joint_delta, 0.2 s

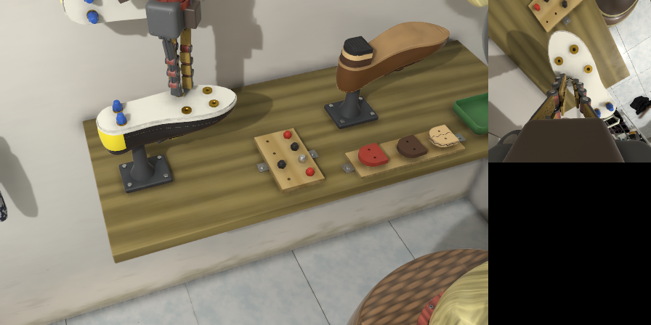R joints -13 25 26 75 0 53 143, 675 143 194, 1 0 -100, -76 65 -1, 14. Torso joints 245. Camera -60 391 787, 61 -32 -72, -45 -89 1

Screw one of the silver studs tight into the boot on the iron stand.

R500501500499500502503497
